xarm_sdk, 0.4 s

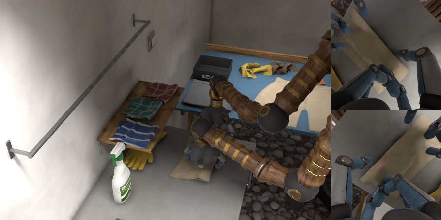R 554 -239 962, 0 25 -97, 100 0 0, 109, tips 0 -65 179, -25 0 113, 0 64 179, 14 0 153. L 548 -85 962, 0 -34 -94, -100 0 0, 90, tips 0 54 179, -25 0 113, 0 -55 179, 16 0 149. Base. Camera 279 1205 2206, 27 -76 -59, -95 -32 -1
right.set_servo_cartesian([554.2, -239.0, 961.8, -179.9, -14.4, 89.7])
right.set_gripper_position(476)
right.move_thumb(0.0, -64.9, 178.9)
right.move_index(-25.2, -0.1, 113.4)
right.move_middle(-0.3, 64.1, 179.1)
right.move_ring(14.1, 0.1, 153.2)
left.set_servo_cartesian([548.1, -85.5, 961.8, -179.9, -19.8, -90.2])
left.set_gripper_position(390)
left.move_thumb(0.0, 54.4, 179.1)
left.move_index(-25.4, 0.0, 112.7)
left.move_middle(0.2, -54.8, 178.9)
left.move_ring(15.6, 0.1, 149.3)
base.move(0.0, 0.0, 0.0)

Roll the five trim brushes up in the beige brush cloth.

right.set_servo_cartesian([554.1, -238.8, 950.6, -179.9, -14.4, 89.7])
right.set_gripper_position(477)
right.move_thumb(0.0, -65.0, 178.9)
right.move_index(-25.8, -0.2, 113.7)
right.move_middle(-0.3, 63.8, 179.2)
right.move_ring(16.0, 0.0, 151.7)
left.set_servo_cartesian([547.8, -85.3, 951.8, -179.9, -19.8, -90.2])
left.set_gripper_position(392)
left.move_thumb(0.0, 54.7, 179.2)
left.move_index(-26.1, 0.0, 113.4)
left.move_middle(0.2, -54.4, 178.8)
left.move_ring(18.1, 0.3, 146.9)
